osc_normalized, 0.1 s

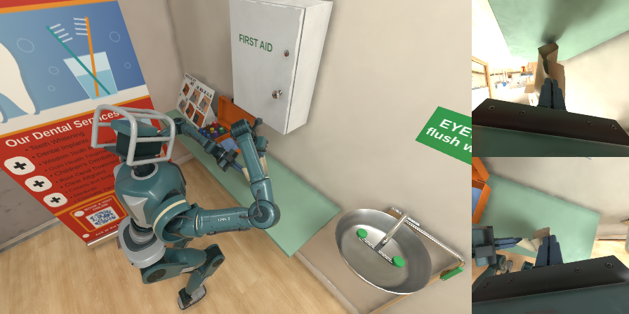R 466 -180 299, 49 0 -87, 47 -84 26, 2. L 438 -93 133, 37 -83 -42, 91 24 33, 2. Base. Camera -4 -684 935, 41 60 -69, 81 -59 -4

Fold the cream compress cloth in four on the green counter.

[0.000, 0.000, 0.000, 0.055, -0.007, -0.086, 1.00, -0.001, 0.028, 0.027, 0.059, -0.032, 0.024, 1.00, 0.000, 0.000, 0.000]
